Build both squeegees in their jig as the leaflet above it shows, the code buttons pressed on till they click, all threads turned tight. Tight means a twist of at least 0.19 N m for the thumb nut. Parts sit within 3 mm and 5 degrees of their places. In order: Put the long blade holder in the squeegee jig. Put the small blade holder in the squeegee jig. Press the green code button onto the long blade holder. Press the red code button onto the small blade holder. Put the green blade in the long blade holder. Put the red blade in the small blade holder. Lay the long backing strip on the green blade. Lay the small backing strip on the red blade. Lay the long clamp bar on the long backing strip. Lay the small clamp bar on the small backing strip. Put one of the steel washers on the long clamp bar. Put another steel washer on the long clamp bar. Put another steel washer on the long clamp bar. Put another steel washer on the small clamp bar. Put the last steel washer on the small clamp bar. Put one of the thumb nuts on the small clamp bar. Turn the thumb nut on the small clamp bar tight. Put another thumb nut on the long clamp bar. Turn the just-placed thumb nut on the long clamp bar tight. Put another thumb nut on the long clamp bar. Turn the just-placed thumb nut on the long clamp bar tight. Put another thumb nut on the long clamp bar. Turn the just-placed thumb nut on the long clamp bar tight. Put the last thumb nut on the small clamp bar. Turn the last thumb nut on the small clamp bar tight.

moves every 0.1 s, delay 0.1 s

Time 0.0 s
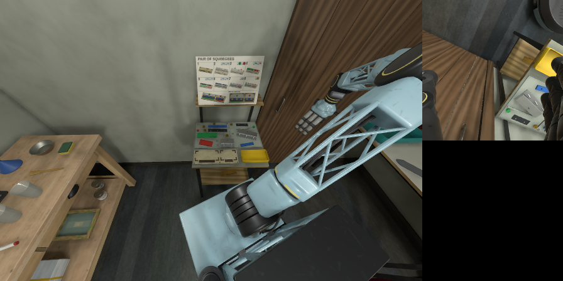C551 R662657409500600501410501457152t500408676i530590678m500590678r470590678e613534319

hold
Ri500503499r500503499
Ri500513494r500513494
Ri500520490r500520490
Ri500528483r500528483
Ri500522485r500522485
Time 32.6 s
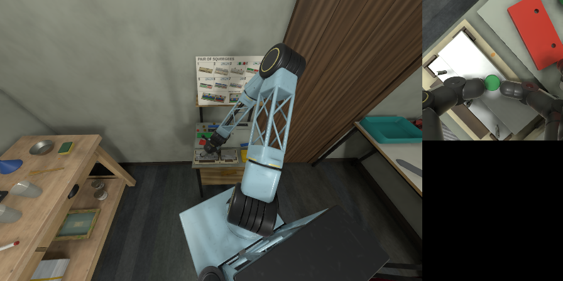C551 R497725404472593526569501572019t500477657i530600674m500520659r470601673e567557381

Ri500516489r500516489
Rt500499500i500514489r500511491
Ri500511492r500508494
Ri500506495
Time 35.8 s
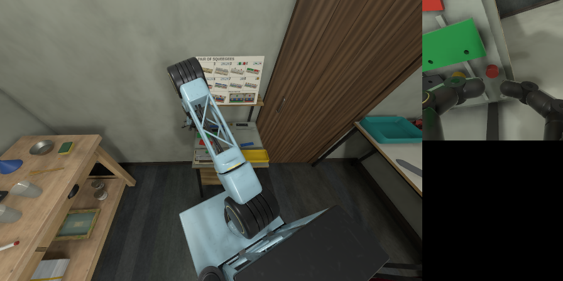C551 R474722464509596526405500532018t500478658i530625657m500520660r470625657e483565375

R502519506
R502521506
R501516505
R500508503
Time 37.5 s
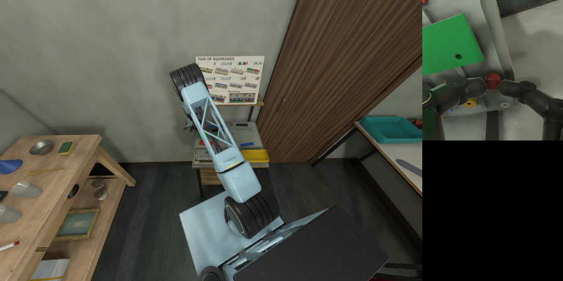C551 R474728466509596526405500532013t500480658i530614666m500517660r470615665e483571378

R499483496i500492505m500490495r500492505
R498484496t500507497i500492504r500492505
R499490497t500507496i500492504r500492505
R500497499i500492504r500492505
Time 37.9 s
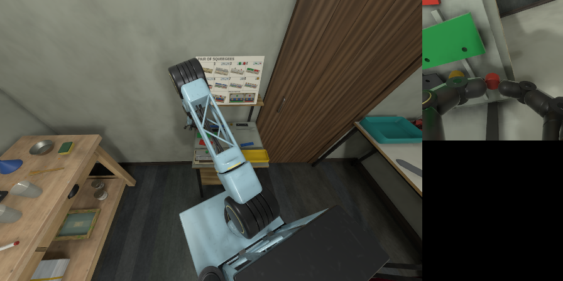C551 R474722465509596526405500532013t500480658i530604672m500517660r470606671e484566376

hold
hold
R503494490500501500500
R508489479500503500500i500498501
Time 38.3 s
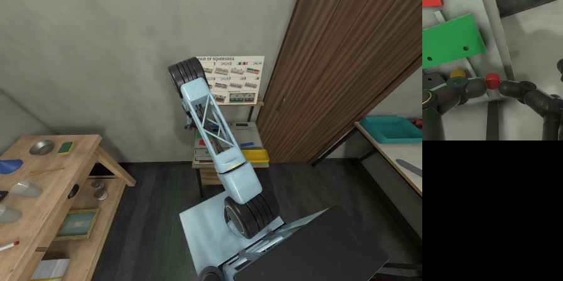C551 R474721465509596526405500532013t500481658i530596675m500517660r470598675e484565375

R523489468500508500500
R538496462499512500500
R547501460499515499500
R549502460499517499500
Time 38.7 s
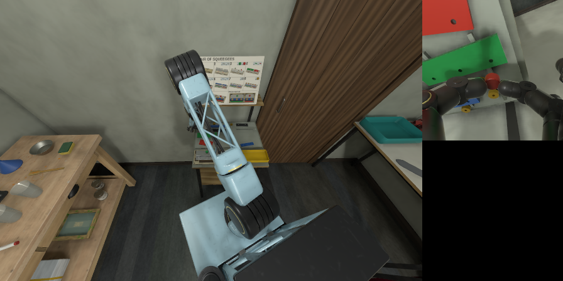C551 R483718453511596525409500542013t500481658i530595676m500517660r470598675e484557370

R549502460499517499500
R551503460499517499500
R551503461500517499500
R551502460500517498500
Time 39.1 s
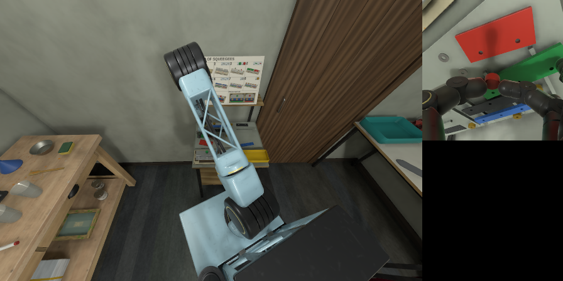C551 R503719436517596521421500562013t500481658i530595676m500517660r470598675e486551366

R550502460500517498500
R550502460501516498500
R549502462501516498500
R545503464501515498500
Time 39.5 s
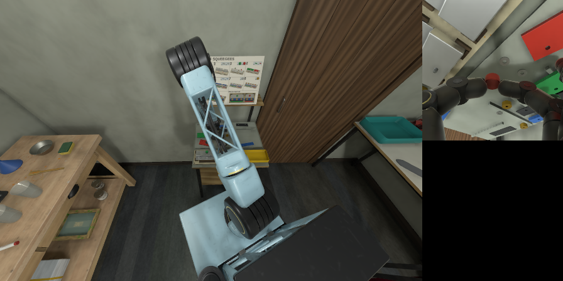C551 R524720420523596518438500579013t500481658i530595676m500517660r470598676e489548365

R535502472501512498500
R524502480500508499500
R512501489500504499500
hold
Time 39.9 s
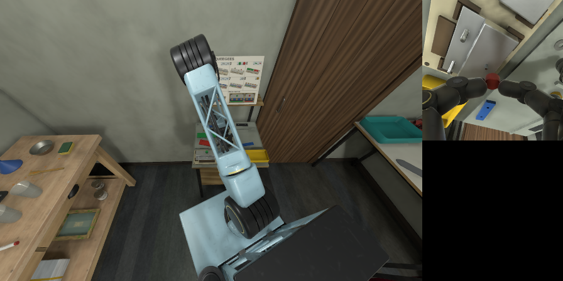C551 R538721409527595515452500588013t500481658i530595676m500517660r470598676e492547366

R500500500
hold
R499500500
R494502497
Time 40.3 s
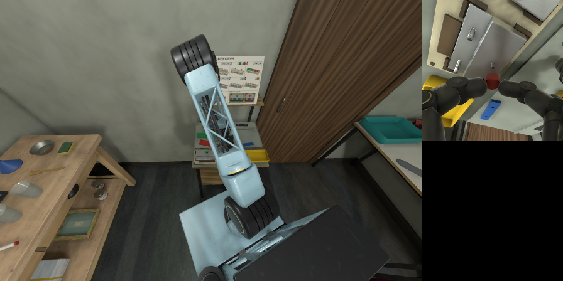C551 R540721407528595515454500589013t500481658i530595676m500517660r470598676e492548366

R490505495
R493506496
R498506499
R501506501
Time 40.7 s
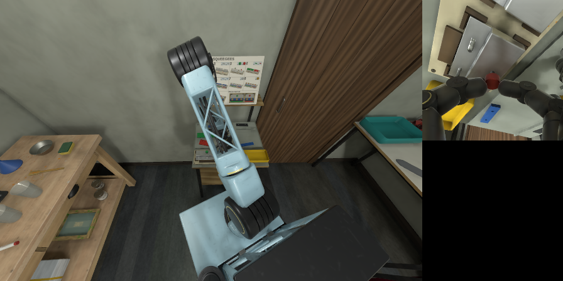C551 R538722406528595515454500589013t500481658i530595676m500517660r470598676e490549366

R501505501
R501504501
hold
hold
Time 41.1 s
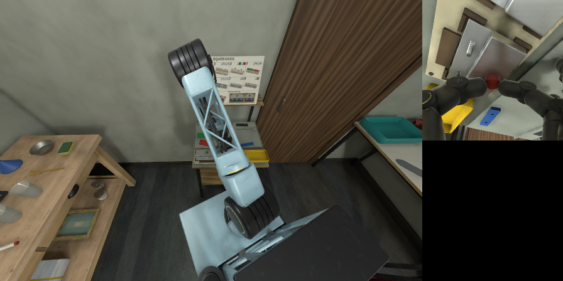C551 R538724406528595514454500589013t500480658i530595676m500517660r470598676e490551367

hold
R501503500
R501505500
R500507501
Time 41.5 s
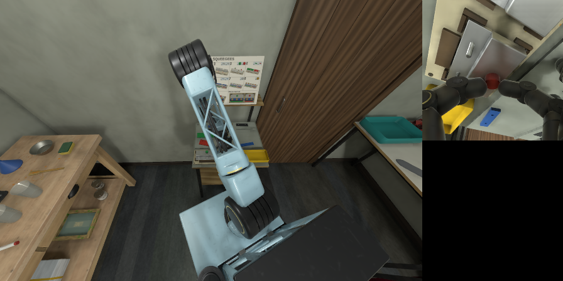C551 R538725406528595515454500589013t500481658i530595676m500517660r470598676e490551368

R500507501
R500507501
hold
hold
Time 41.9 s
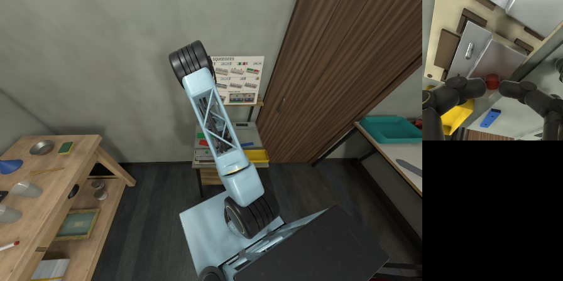C551 R538726406528595515454500589014t500480657i530595676m500517659r470598676e489552369

R500503501
R500500501t500505498m500492497
Rt500502499m500497499
R500500500t500500499m500500499
Rt500499500m500501500
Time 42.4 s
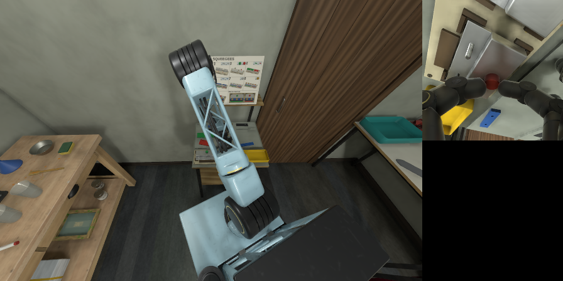C551 R538725406528595514454500589014t500479657i530595676m500517659r470598676e490551368

Rm500502500
Rt500498500m500502500
Rt500497500m500503500
Ri500505497r500505497
Ri500516491r500515491
Ri500517491m500502501r500516490
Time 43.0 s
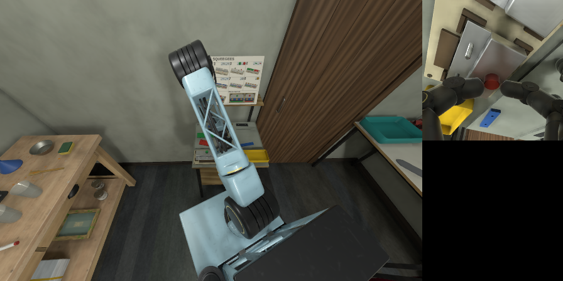C551 R538725406528595515454500589020t500477657i530597675m500520659r470600674e489551368

Ri500521487r500515490
Rt500499501i500515489r500513490
Ri500511491r500510492
Rr500507494
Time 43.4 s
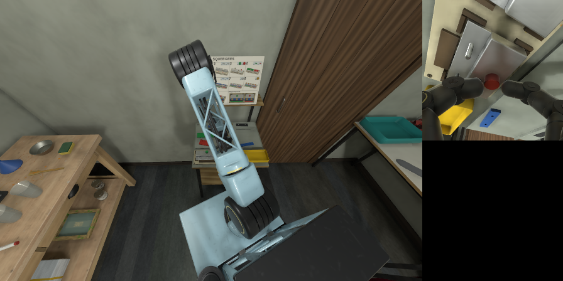C551 R538725406528595515454500589022t500476657i530618662m500522660r470617663e489551368

hold
R499499501i500502499
R494492503500501501500
R487485508500503502500t500499500m500502500
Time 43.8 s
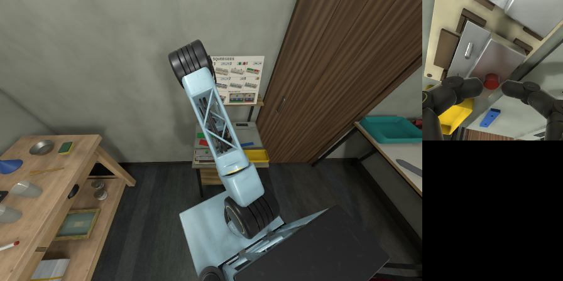C551 R537725406528595514454500589023t500475658i530625657m500522660r470624657e489551368

R475487521501507505500t500495500m500505500
R464495537501511509500t500492500m500509500
R458500547501513511500t500489500m500511500e511504509
R457500549500513511500e509508511
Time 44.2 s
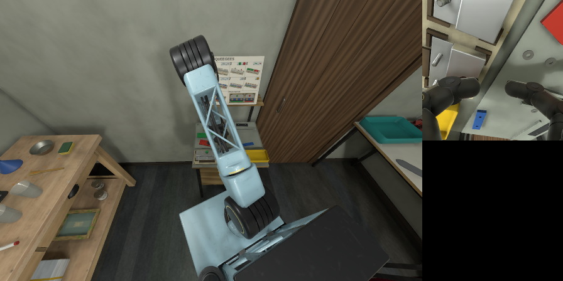C551 R526721417521597513465495593034t500470658i530625657m500528660r470624657e492548366

R455499548501513511500
R456499548501514511500
R458499548500514511500
R459499545499512510500
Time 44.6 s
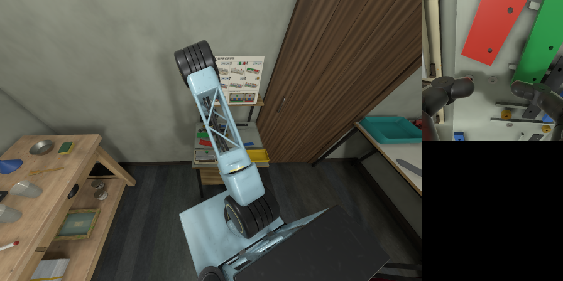C551 R510720434511599511482492598046t500464658i530625657m500534660r470624657e493552370

R468499536500510508500
R479500524500507506500
R490500512
R497500504501501502500
